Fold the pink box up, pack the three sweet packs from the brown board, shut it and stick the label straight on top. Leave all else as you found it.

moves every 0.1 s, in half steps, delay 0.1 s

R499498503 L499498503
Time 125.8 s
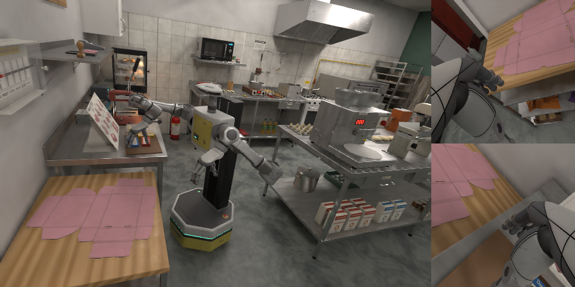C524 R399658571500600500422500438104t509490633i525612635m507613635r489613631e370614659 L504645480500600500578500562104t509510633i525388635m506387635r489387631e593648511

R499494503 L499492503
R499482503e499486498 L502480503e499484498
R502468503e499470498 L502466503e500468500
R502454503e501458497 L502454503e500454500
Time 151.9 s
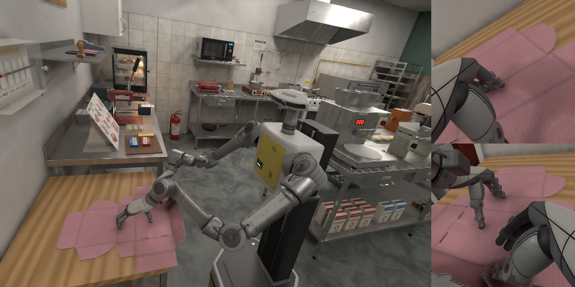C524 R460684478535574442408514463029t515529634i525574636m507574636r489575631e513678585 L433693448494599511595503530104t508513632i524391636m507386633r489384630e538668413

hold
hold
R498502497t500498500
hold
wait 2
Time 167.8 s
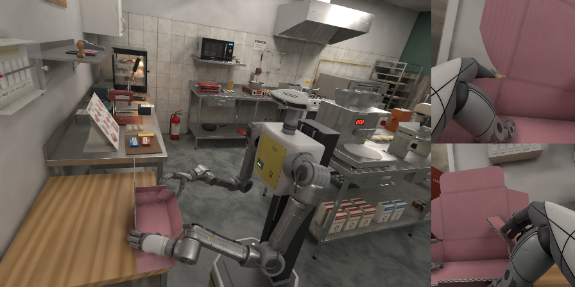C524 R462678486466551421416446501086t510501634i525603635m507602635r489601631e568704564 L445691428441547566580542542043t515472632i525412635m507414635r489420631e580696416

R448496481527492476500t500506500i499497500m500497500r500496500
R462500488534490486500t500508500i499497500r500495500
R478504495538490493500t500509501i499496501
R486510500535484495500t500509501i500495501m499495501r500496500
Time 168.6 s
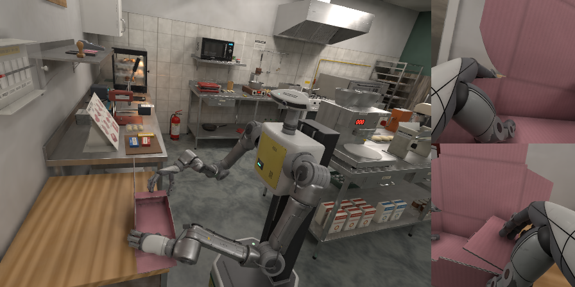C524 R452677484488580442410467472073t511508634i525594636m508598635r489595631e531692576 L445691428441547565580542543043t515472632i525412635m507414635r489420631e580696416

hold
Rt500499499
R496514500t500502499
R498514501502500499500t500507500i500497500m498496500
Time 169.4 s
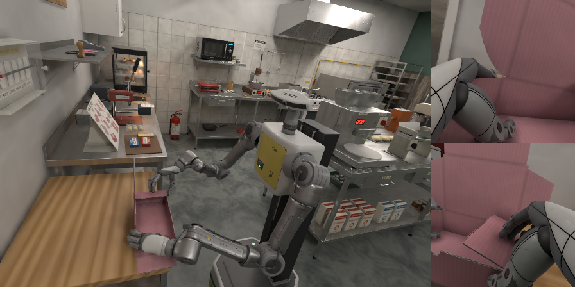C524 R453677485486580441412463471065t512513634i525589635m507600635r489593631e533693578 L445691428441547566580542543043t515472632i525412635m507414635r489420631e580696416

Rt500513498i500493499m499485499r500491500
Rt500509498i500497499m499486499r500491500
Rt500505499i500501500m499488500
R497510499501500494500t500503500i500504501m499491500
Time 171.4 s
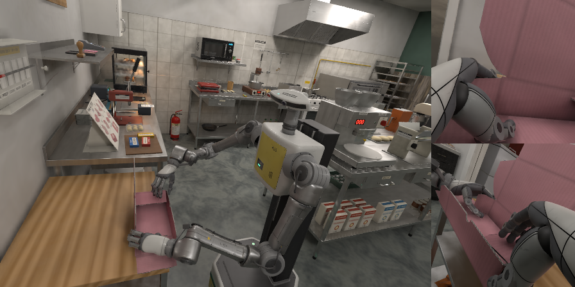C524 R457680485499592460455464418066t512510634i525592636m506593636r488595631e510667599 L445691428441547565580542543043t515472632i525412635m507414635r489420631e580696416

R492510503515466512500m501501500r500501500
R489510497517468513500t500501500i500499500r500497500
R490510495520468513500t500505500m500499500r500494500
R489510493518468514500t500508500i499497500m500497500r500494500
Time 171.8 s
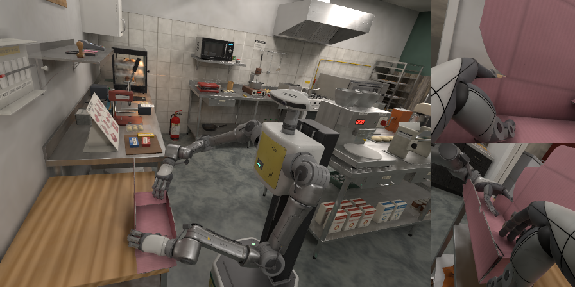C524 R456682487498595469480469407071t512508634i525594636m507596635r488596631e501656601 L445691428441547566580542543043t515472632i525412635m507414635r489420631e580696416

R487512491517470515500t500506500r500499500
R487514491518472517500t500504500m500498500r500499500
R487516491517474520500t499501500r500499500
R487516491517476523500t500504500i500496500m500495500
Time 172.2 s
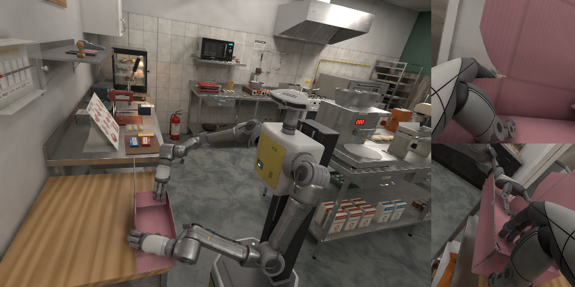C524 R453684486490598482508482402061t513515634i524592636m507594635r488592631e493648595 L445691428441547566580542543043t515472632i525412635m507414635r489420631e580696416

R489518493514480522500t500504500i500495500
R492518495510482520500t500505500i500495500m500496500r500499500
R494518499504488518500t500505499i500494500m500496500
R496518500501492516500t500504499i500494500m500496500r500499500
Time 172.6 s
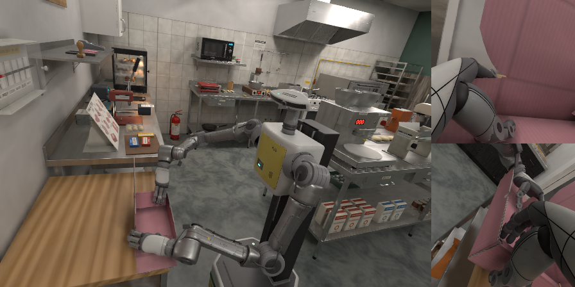C524 R451687485478597487523492403054t513519634i524589636m507589635r488591631e491647593 L445691428441547566580542543043t515472632i525412635m507414635r489420631e580696416

R497514502499494513500t500504499i500494499m500496499r500499500
R496510505500496507500t500503500i500495500m500496500
R496506505500496504500t500503500i500495500r500499500
R496504505499496503500t500503500m500497500
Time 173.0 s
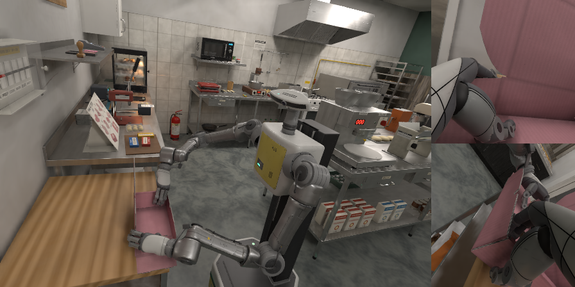C524 R450689485470594486529495404044t514524633i524584635m507584635r488590631e493648594 L445691428441547566580542543043t515472632i525412635m507414635r489420631e580696416

R494502506496496500500t500503500i500495500m500497500r500499500
R494500506492498498500t500503500i500494500m500497500
R493500504489500497500t500504499i500493499m500497500r500499500
R495500503488500496500t500505499i500492499m500496500r500499500
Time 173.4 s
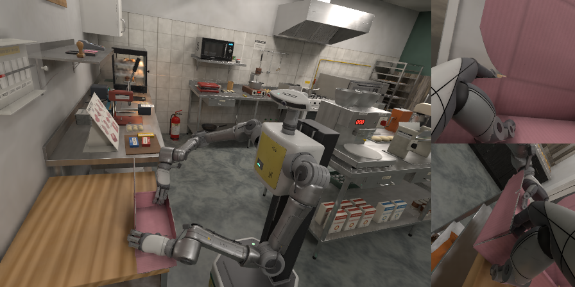C524 R450690487470594482531492405038t515527634i525582636m507581635r488589631e494648596 L445691428441547566580542543043t515472632i525412636m507414635r489420631e580696416

R496500505481500493500t500506499i499492499r500499500
R495498503479500492500t500506499i499492499m500496499r500498500
R497500502485500495500t500506499i499492499m500496499
Rt500506499i500492498m500496499r500498500
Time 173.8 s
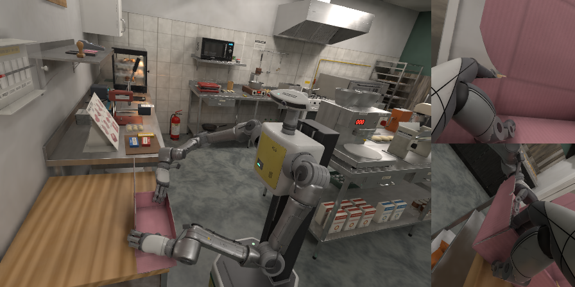C524 R449689487474592470531479407028t516534632i525577635m507577635r489587631e496650599 L445691428441547566580542543043t515472632i525412636m507414635r489420631e580696416

R497500499t500506498i500491498m500496499r500498500
Rt500506498i499491498m500495499r500498500
Rt500507498i499490498r500498500
Rt500508498m499495499r500498500
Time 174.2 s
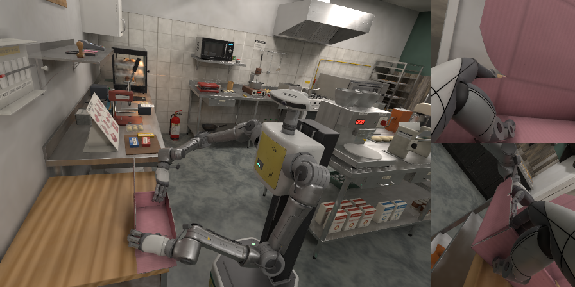C524 R449689487474591468531476408021t517538632i525575635m507575634r489585631e497651599 L445691428441547566580542543043t515472632i525412636m507414635r489420631e580696416

Rt500510497i499490497r500497500
Rt500511497i499489497m500495499
Rt500512496i499488497m500494499r500497500
Rt500513496i499487497r500497500
Rt500514495i498486497m500493498r500497500
Rt501516494i498485496r500497499
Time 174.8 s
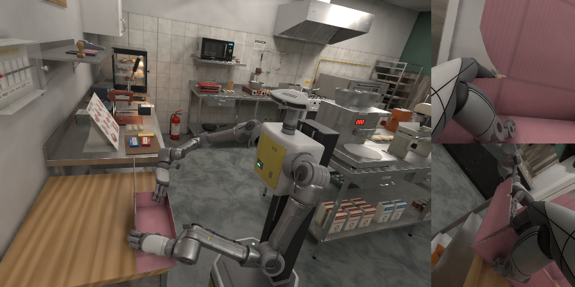C524 R449689487474591468531476408019t517538632i525573635m507573635r489580631e497651599 L445691428441547566580542543043t515472632i525412636m507414635r489420631e580696416

Rt501517494m500492498r500497499
Rt501519493i499484495r500497500
Rt501520492i499483495m499491497
Rt501521492i498482495r500498500
Rt501522491r500497500
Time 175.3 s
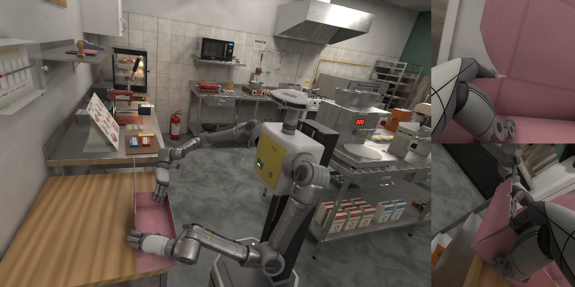C524 R449689487474591468531476408018t517539632i525573635m507573635r489575631e497651599 L445691428441547566580542543043t515472632i525412636m507414635r489420631e580696416

Rt502523490i498481494m500490496r500497500
Rt502524490r500497500
Rt502524489i498480493r500496499
Rt502525488m499489496
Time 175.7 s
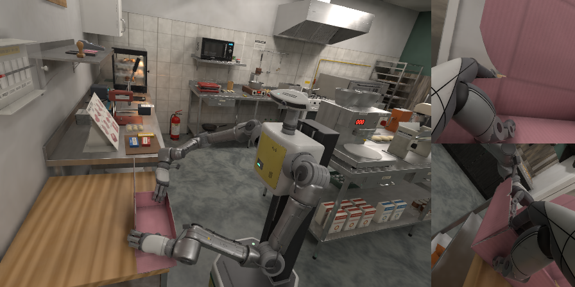C524 R449689487474591468531476408017t517539632i526573636m507573635r489573631e497651599 L445691428441547566580542543043t515472632i525412636m507414635r489420631e580696416

Rt502526488i497479493
Rt502527488
Rt502528487i497478492m500489496
Rt502528487
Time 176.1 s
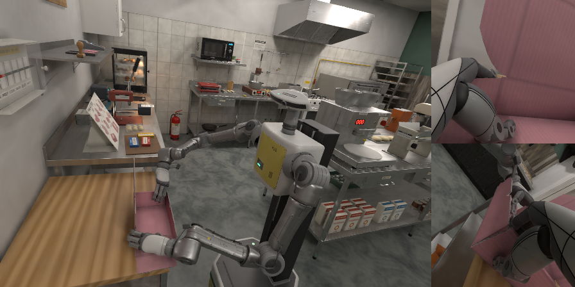C524 R449689487474591468531476408017t517539632i525572635m506572635r489572631e497651599 L445691428441547566580542543043t515472632i525412636m507414635r489420631e580696416

Rt502528487
Rt502528487i498479493
Rt502529486i498479493m499489496r500497500
Rt502529486
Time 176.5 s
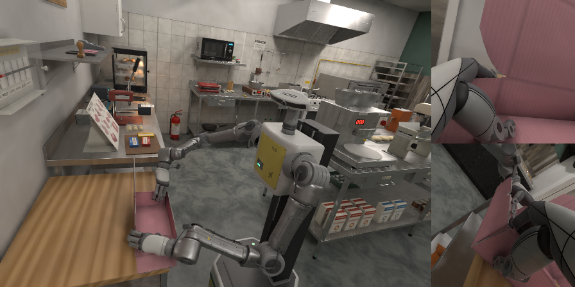C524 R449689487474591468531476408014t517540632i524570635m507570634r489571630e497651599 L445691428441547566580542543043t515472632i525412636m507414635r489420631e580696416

Rt502529486
Rt502529486r500497499
Rt502530486m500491497r500497499
Rt502530486i499483494
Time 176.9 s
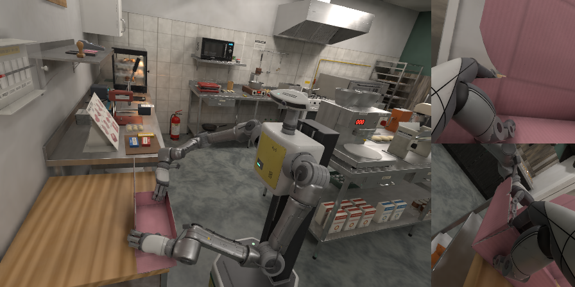C524 R449689487474591468531476408010t517541632i524567634m506568634r489570630e497650600 L445691428441547566580542543043t515472632i525412636m507414635r489420631e580696416

Rt502529486
Rt502529486m500492498
Rt502529486
Rt502529486
Rt502529485
Rt501529485
Rt501529485
Rt501529485
Rt501529485
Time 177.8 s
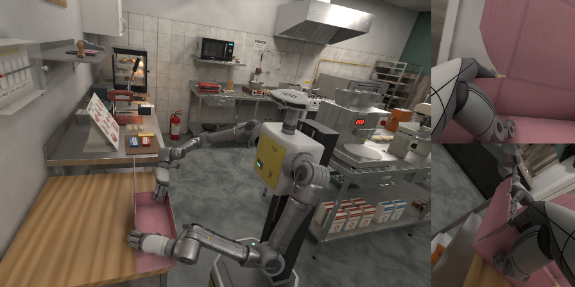C524 R449689488474591468531476408008t517542632i525565634m507567634r489569630e497650600 L445691428441547566580542543043t515472632i525412635m507414635r489420631e580696416

Rt501529486i498486495
Rt501529486r500498500
Rt501529485
R501502494504500500500t501529485
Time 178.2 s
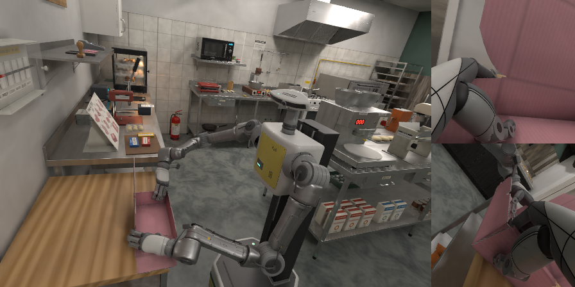C524 R449689488474591468531476408007t517542632i525565634m507566634r489569630e497650600 L445691428441547566580542543043t515472632i525412635m507414635r489420631e580696416

R502504492517500504500t501529485r500497499
R501506490527500509500t501529485
R501506490532500510500t501529485
R501508490532500510500t501529485r500499500
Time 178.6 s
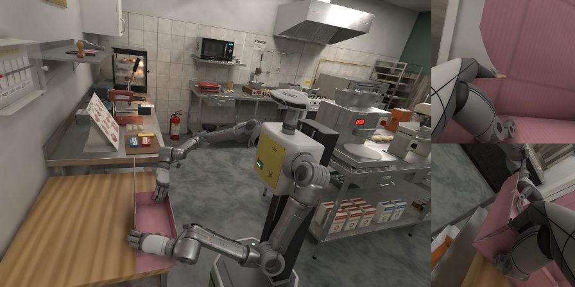C524 R449689487470593480531490406007t517542632i525565634m507566634r489567630e494648597 L445691428441547566580542543043t515472632i525412635m507414635r489420631e580696416

R501510490532500510500t501529485m500494498
R502512492529500508500t500529485m500495498r500498500
R502514492520500506500t500529485i498486495m500494498
R500518493512500504500t500530485
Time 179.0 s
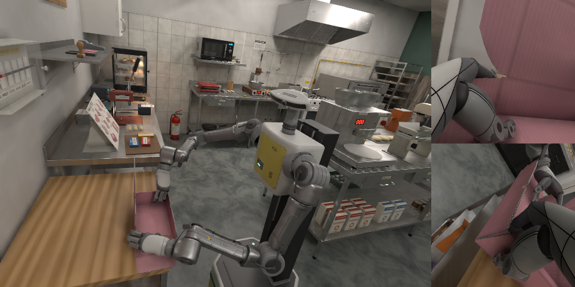C524 R449690487464593499531511406004t518543631i524563634m507564633r489565630e489645591 L445691428441547566580542543043t515472632i525412635m507414635r489420631e580696416

R501524494t500530485r500498500
R500526496t503529486i498483494m499493498
Rt503529486
R498522497503498498500t503529486r500498500
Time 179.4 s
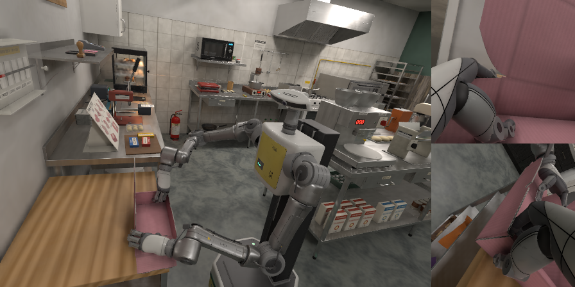C524 R449690487462592502531515406004t517542632i524562634m506562633r489563630e488645589 L445691428441547565580542542043t515472632i525412635m507414635r489420631e580696416

R499514498t503530485
R499508498t503530485
R499508498t503530485r500498500
R498508497t503530485i498484493
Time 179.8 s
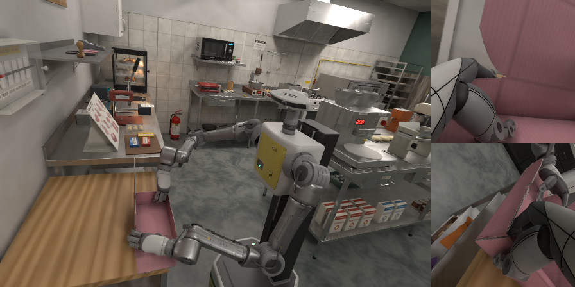C524 R449690487463593503531515406004t517542632i524562634m506562633r489562630e488644589 L445691428441547566580542543043t515472632i525412635m507414635r489420631e580696416

Rt503530485
Rt503530485r500498499
R499510498503500501500t503530485
R500512496511500503500t503530485
R500514496514500503500t503530485
R498520497511500503500t503531485r500499500
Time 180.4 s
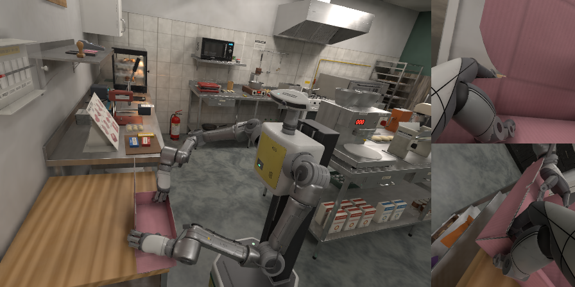C524 R449690487462592505531518407004t517542632i524562634m506561633r489561630e487644588 L445691428441547565580542543043t515472632i525412635m507414635r489420631e580696416

R499524498t503531485
R497530499t503531485i498485494r500499500
R497534499t503531485r500498500
R497538499t504531484
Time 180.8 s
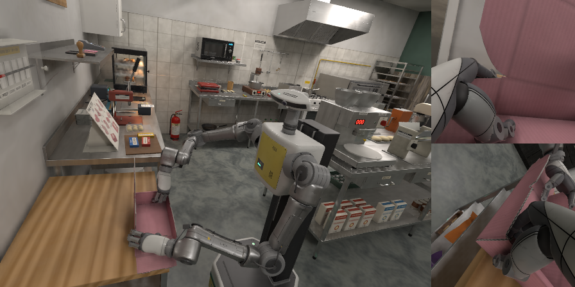C524 R449690487460591509531522407004t517541633i524561633m506560632r489560630e487643586 L445691428441547565580542543043t515472632i525412635m507414635r489420631e580696416

R498540501t504532484
R498532501t504532484r500498499
R498528501t504532485m500497499
R498518501t504532485
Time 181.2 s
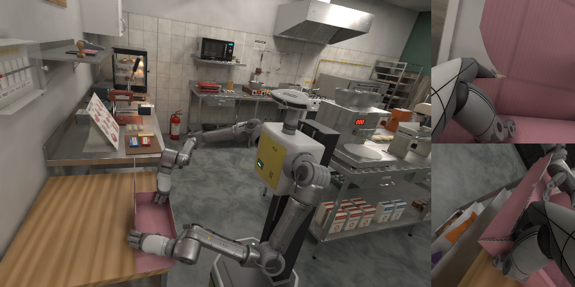C524 R449692487460591509531522407004t517540633i524560633m506560632r489558630e487644586 L445691428441547565580542543043t515472632i525412635m507414635r489420631e580696416

R498508501t504532485
R498500501t504532485
R498494501t504532484
Rt503531485m500495498
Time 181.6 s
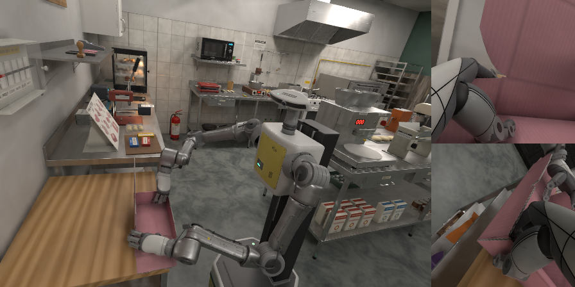C524 R449691487461592509531522408004t517541633i524561634m506561633r489559630e487644586 L445691428441547566580542543043t515472632i525412635m507414635r489420631e580696416

R499496498t503530485i498484493
Rt503530485
Rt503530485
Rt503530485
Rt503530485
R499498498500500500500t503530485
Rt503530485
Rt503530485
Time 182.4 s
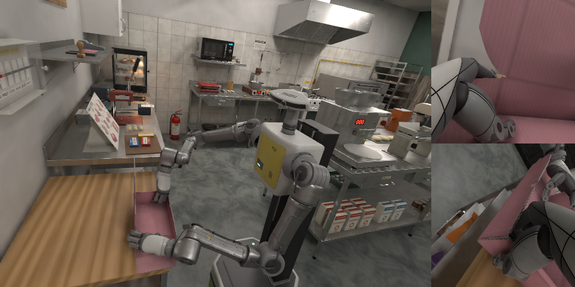C524 R449691487461592509531522408004t517541633i523562634m506561633r489560630e486643586 L445691428441547566580542543043t515472632i525412635m507414635r489420631e580696416

Rt503530485
Rt503530485m500494497
Rt503529486i499485493
R499498498t502522490i499489495m500496498r500498500
Rt501516494i499492497m500498499r500499500
Rt500507498i499496499m500499500
R499498498t500500499i500499500m500499500r500500499
Rt500500499i499500500m500500499
R501498497i500500499m500501500r500501500
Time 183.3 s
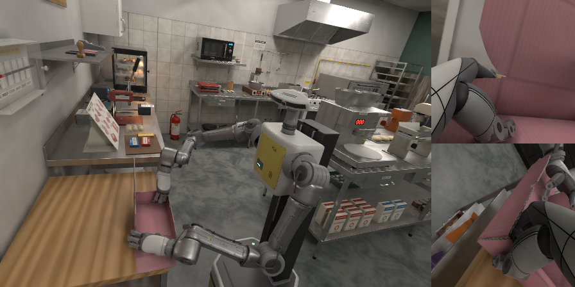C524 R449690487461592509531522408007t517540633i524563634m507562634r489560630e486643586 L445691428441547566580542543043t515472632i525412635m507414635r489420631e580696416

Rt500501500i500501500m500501500r500502500
Rt500499500i500502500m500502500r500503500
Rt499494500i500507500m500506500r500507500
R499500498t499492500i501509501m500507501r500509501
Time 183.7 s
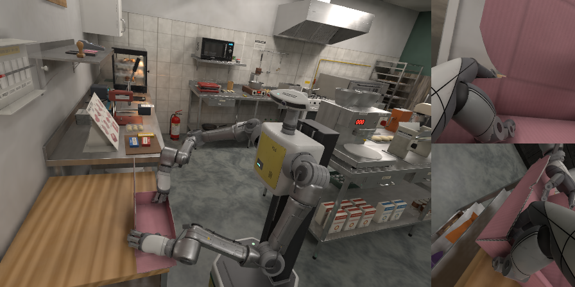C524 R449690487461592509531522408010t517538633i524564634m507563633r489562630e486643586 L445691428441547566580542543043t515472632i525412636m507414635r489420631e580696416

Rt499493501i501510502m500505502
R499500498t499496501i501509502m500504502r500505501
R499480498494506494500t499497501i501506501m500503501r500504501
R498452497485514488500
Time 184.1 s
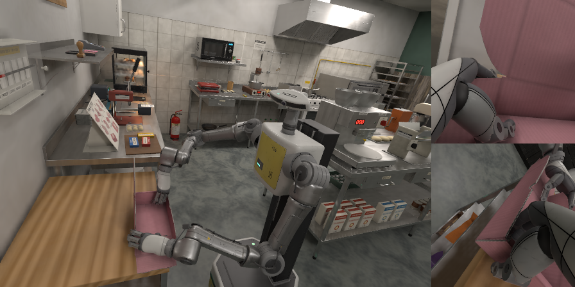C524 R449689487462592509531522407029t515529634i525577636m507571635r489572631e486642586 L445691428441547566580542543043t515472632i525412636m507414635r489420631e580696416

R497434495479520482500t500498500i500500499m500503500r500503500
R497430495478522481500i500497499
R496446490481526481500t500497500i500499500m500504500r500503500
R496466486486528485500i500499500m500502500r500502500
